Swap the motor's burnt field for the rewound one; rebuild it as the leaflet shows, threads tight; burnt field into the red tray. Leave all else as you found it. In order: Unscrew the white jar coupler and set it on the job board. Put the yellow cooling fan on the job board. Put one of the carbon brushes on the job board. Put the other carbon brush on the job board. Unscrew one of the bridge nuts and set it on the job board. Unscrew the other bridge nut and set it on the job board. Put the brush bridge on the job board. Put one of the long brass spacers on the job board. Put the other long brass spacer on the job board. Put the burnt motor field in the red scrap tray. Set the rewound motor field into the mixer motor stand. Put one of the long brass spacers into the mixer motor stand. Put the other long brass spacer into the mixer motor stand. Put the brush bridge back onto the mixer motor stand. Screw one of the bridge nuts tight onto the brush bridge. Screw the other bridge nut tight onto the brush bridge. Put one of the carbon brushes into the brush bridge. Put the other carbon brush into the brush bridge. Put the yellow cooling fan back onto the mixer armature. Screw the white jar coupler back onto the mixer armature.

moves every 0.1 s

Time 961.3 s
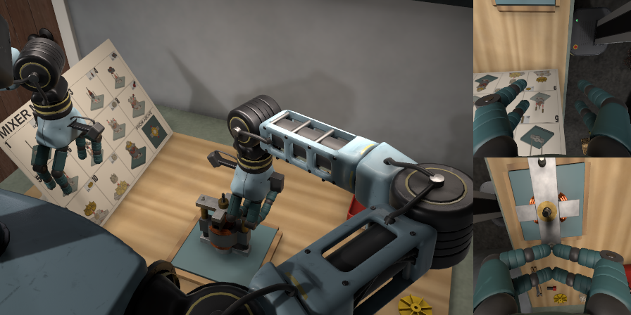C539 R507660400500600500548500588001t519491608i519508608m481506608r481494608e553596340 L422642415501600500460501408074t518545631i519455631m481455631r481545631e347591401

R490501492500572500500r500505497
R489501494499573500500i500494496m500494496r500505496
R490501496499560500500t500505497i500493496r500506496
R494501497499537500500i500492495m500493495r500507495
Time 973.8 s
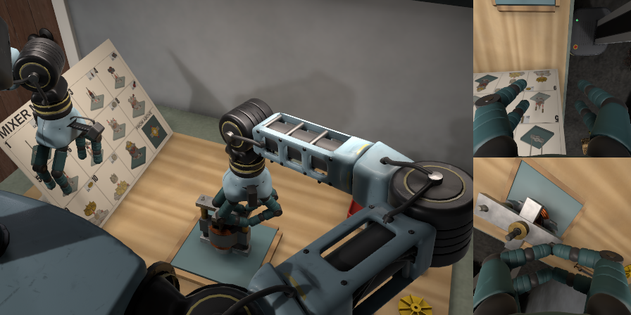C539 R503660398500600500599500510001t519491608i519508608m481506607r481494607e553595340 L422642415501600500460501408074t518545631i519455631m481455631r481545631e347591401

Rt500504498i500494497m500496498r500504498
R499501499
Rt500505497i500493496m500495497r500505497
hold
Rt500504498i500494497
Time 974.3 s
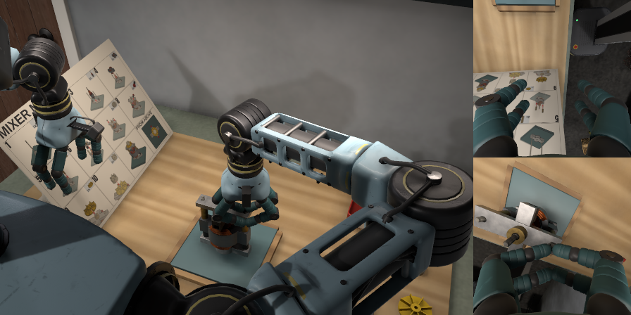C539 R502660398500600500600500501001t519492609i519508608m481506607r481494608e553595340 L422642415501600500460501408074t518545631i519455631m481455631r481545631e347591401

Rt500501499i500498499m500499499r500501499
R501500499499496500500t500499500i500501500m500501500r500499500
R504500500499476500500t500496500i500504500m500504500r500496500
R507500501500454500500t500496500m500504500r500496500
R509500502500438500500i500504500e502499497
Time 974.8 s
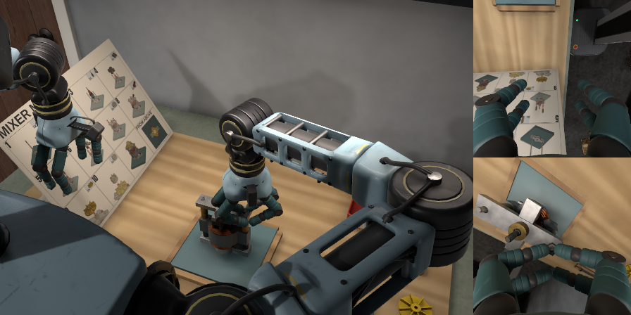C539 R504660398500600500597500524006t519489608i519511608m481509608r481491608e553596340 L422642416501600500460500408074t518545631i519455631m481455631r481545631e347591401

R509500504500431500500i500502500m500503500r500497500e500499500
R508499506500429500500m500503501r500497501e498499503
R507499508501428500500i500500501e498500503
R504499509501428500500t500500501i500500501
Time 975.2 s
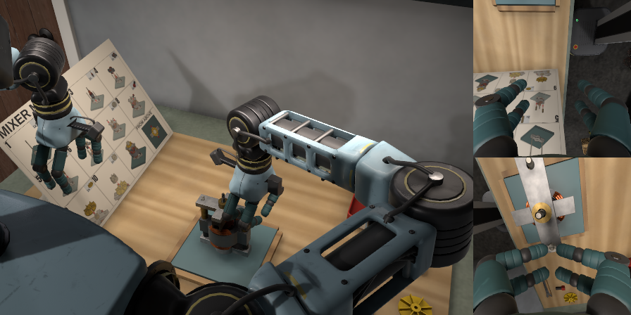C539 R506660400500600499550501587009t519487608i519513608m481512608r481488608e553595340 L422642416501600500460501408074t518545631i519455631m481455631r481545631e347591401

R503500510501427500500
R500499510500427500500
R498500510500431499500
R497500507500451500500
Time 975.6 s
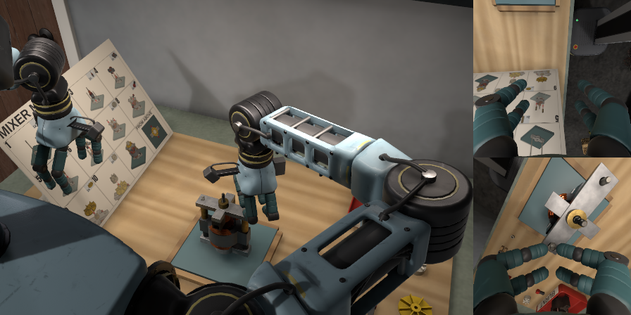C539 R507660404500600500469500595009t519487609i519513609m481513609r481487609e552596342 L422642416501600500460501408074t518545631i519455631m481455631r481545631e347591401

R498500503501474500500
R499499500501490500500
hold
hold
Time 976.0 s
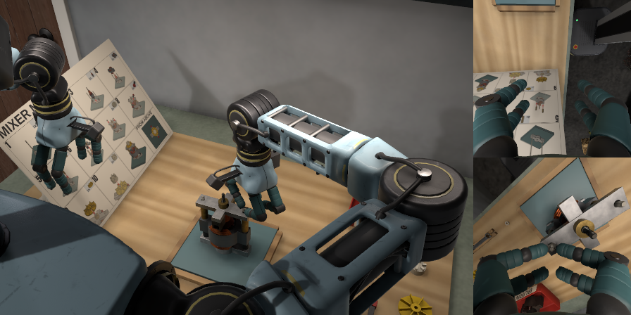C539 R506660405500600500448500585009t519487609i519513609m481513609r481487609e551596343 L422642416501600500460501408074t518545631i519455631m481455631r481545631e347591401

hold
Rt500505500i500495500m500495501r500505501
hold
Rt500505500i500495500m500495500r500505500
Rt500499500i500500499m500495500r500505500
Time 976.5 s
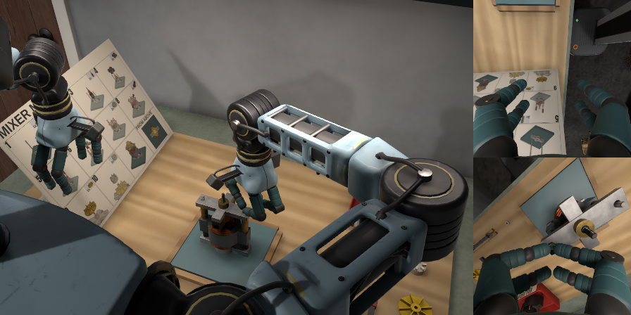C539 R506660405500600500448500585002t519491610i519509609m481508609r481492609e551596343 L422642415501600500460501408074t518545631i519455631m481455631r481545631e347591401

Rt500502498i500497498m500497498r500503498
Rt500503498i500496497m500497497r500503497
R501500497500513500500m500497497r500503497
R502500494500536500500i500496498
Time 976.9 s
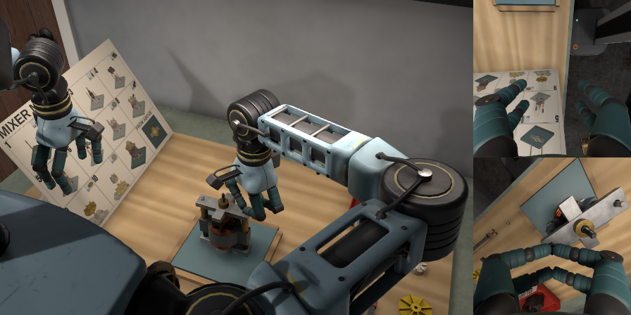C539 R506660405500600500450500587001t519492609i519508608m481506608r481494608e551596343 L422642416501600500460501408074t518545631i519455631m481455631r481545631e347591401

R503500490500556500500t500504498i500495497m500497497r500503497e504497494
R501500488500567500500i500494497m500496497r500504497e504497494
R499500488500571500500t500504497i500493496r500505497e503496495
R497501488500573500500t500505497m500495497r500505497
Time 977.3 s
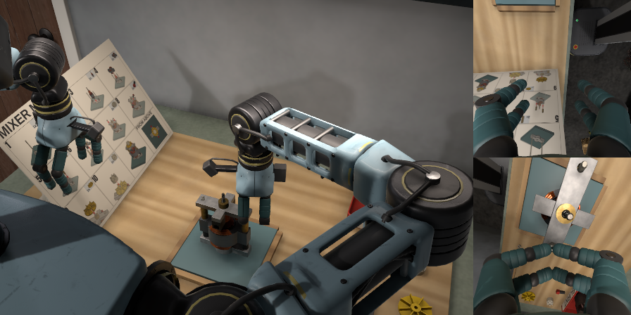C539 R507660401500600500518500598000t519492609i519508609m481506608r481494608e553595340 L422642416501600500460501408074t518545631i519455631m481455631r481545631e347591401

R495501489500573500500t500505496i500492494m500494496r500505496
R493501490499573500500
R491501492499573500500t500506496i500491494m500493495r500506495
R489501494500574500500e498497503
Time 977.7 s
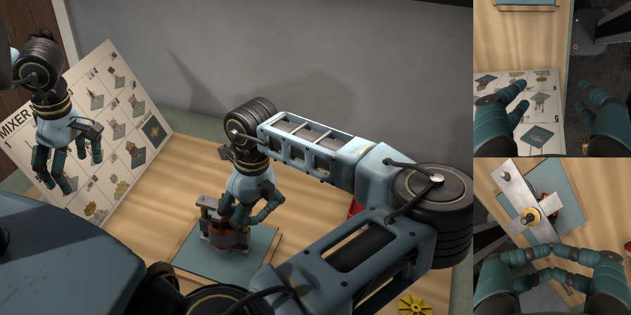C539 R505660398500600500586500551001t519491609i519509609m481506608r481494608e553595340 L422642415501600500460501408074t518545631i519455631m481455631r481545631e347591401

R491501496500561500500t500507495i500490492m500493494r500508494
R494501497500538500500
Rt500508494i500488490m500492493r500509493
hold
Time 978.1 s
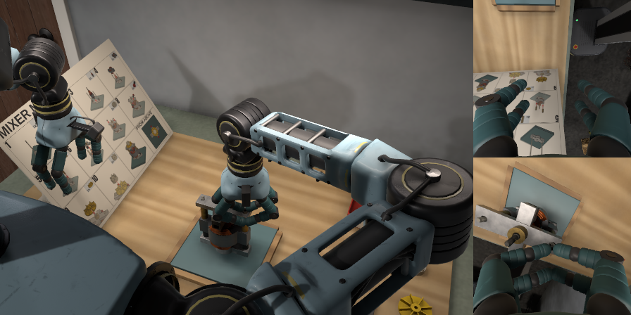C539 R502659398500600500600500500002t519491609i519509609m481505607r481495607e553594340 L422642416501600500460501408074t518545631i519455631m481455631r481545631e347591401

Rt500509494i500487490m500491493
Rt500509493i500486489m500490492r500510492
Rt500507495i500489492m500492494r500508494
Rt500502498i500496497m500497498r500503498
Rt500499500i500501500m500501500r500499500
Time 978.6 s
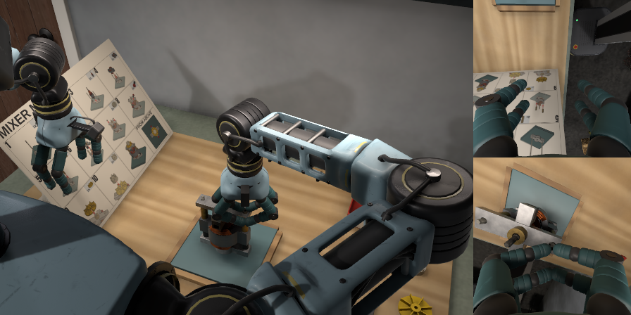C539 R502659398500600500600500499002t519491609i519509609m481506608r481494608e553594340 L422642416501600500460501408074t518545631i519455631m481455631r481545631e347591401

Rt500496500i500504500m500503500r500497500
Rt500494500i500506500m500505499r500495499
Rr500496499
R500500499500500500500t500498500i500502500m500504500r500495500
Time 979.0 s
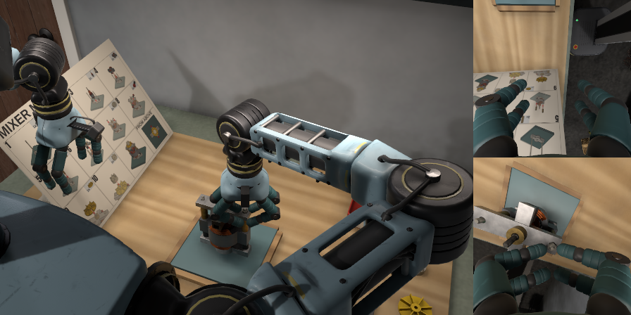C539 R502660397500600500600500499012t519486609i519514609m481510607r481490607e552594340 L422642416501600500460501408074t518545631i519455631m481455631r481545631e347591401

Rm500503501r500496501
Rm500503501
Rm500502501r500498501
Rm500502501r500499501
R500495499t500499500i500501500m500502501r500498501
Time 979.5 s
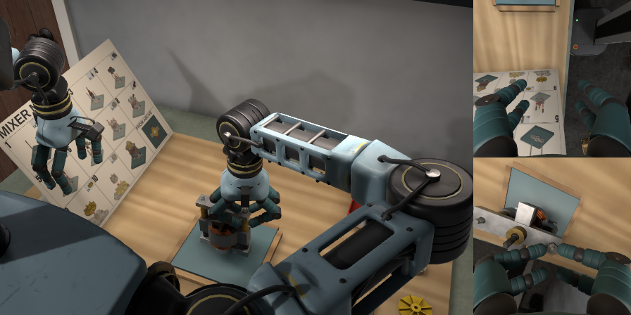C539 R502660397500600500600500499012t519486609i519514609m481514608r481486608e552595340 L422642416501600500460501408074t518545631i519455631m481455631r481545631e347591401

R500487499
R500477499
R500470499
R505469490500504500500
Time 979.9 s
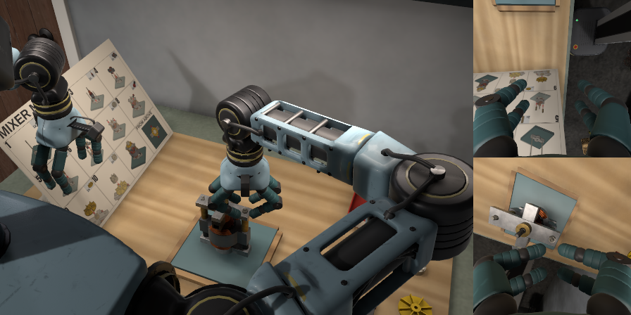C539 R502652397500600500600500499014t519485609i519515609m481515609r481485609e553592340 L422642416501600500460501408074t518545631i519455631m481455631r481545631e347591401

R514473473500511500500
R524481455500519500500
R531493440500525500500
R532509438499526500500
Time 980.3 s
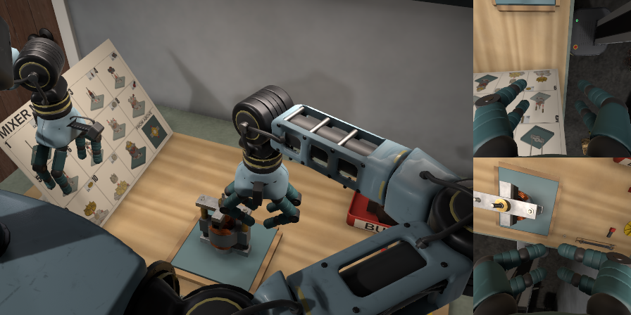C539 R510647383500600501597500477014t519485609i519515609m481515609r481485609e559591327 L422642416501600500460500408074t518545631i519455631m481455631r481545631e347591401

R528527445499523500500
R519542461499516500500
R510551478499509500500e504515480
R503554490
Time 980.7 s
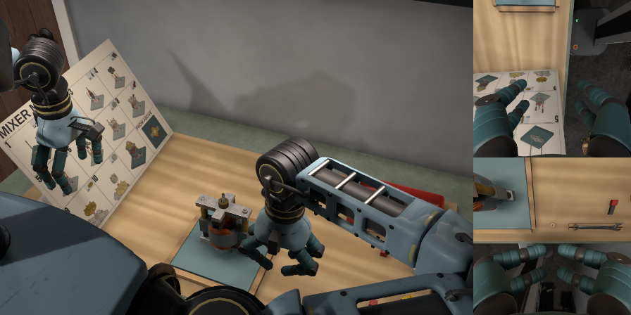C539 R517661371500600500592500460014t519485609i519515609m481515609r481485609e563597311 L422641415501600500460501408074t518545631i519455631m481455631r481545631e347591401

R500551496
R500540497
R500523498
hold
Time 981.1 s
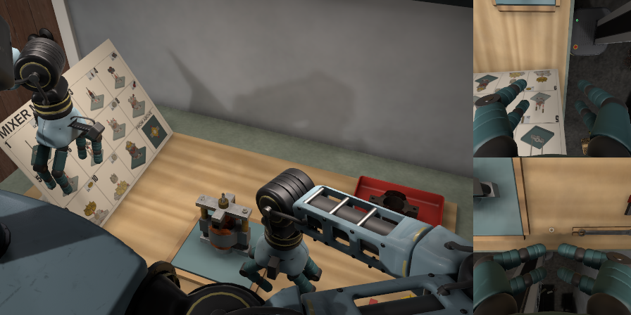C539 R517673370500600500592500460014t519485609i519515609m481515609r481485609e563600312 L422642416501600500460501408074t518545631i519455631m481455631r481545631e347591401

hold
R499500499
hold
R500502499
R500515499
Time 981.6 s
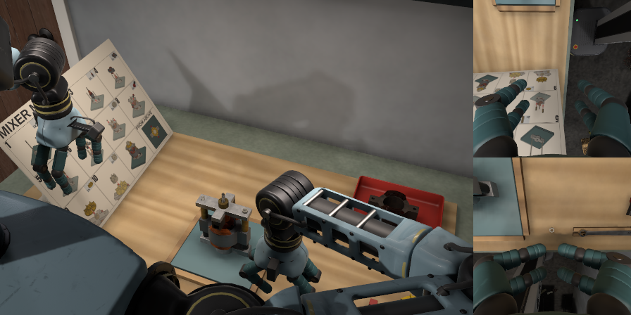C539 R517674370500600500592500460014t519485609i519515609m481515609r481485609e563601312 L422642416501600500460501408074t518545631i519455631m481455631r481545631e347591401

R499530499
R499542498
R499546498
R499540498
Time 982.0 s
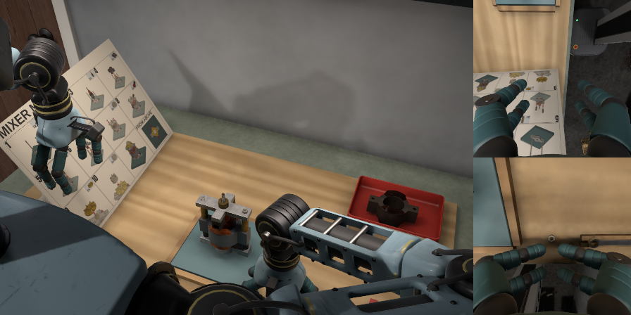C539 R517688370500600500592500460014t519485609i519515609m481515609r481485609e563605315 L422642416501600500460501408074t518545631i519455631m481455631r481545631e347591401

R499530499
R500517499
hold
hold
